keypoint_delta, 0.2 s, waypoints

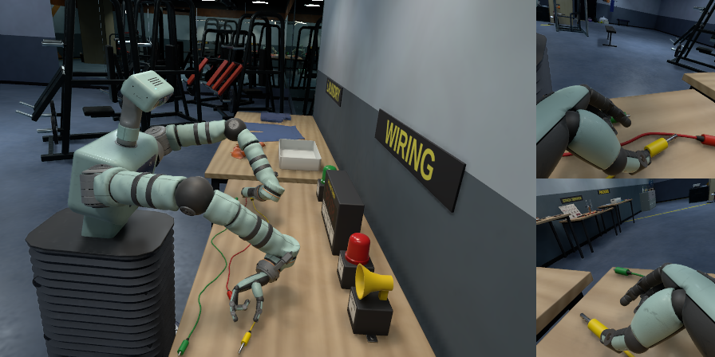R -19 613 682, 4 56 -83, -100 -1 -5, 21, tips 13 16 105, 13 63 105, 5 37 62. L -37 612 1396, 8 58 81, 100 0 -9, 22, tips 13 -16 104, 13 -64 106, 5 -37 62. Base. Camera 652, 2 36 93, 100 -6 0

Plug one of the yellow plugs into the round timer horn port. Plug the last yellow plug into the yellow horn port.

R514527475478498497497499503t500506500i500492500m500500500 L499527533499500498518500499t500494500i500510500m500500500 B500500500
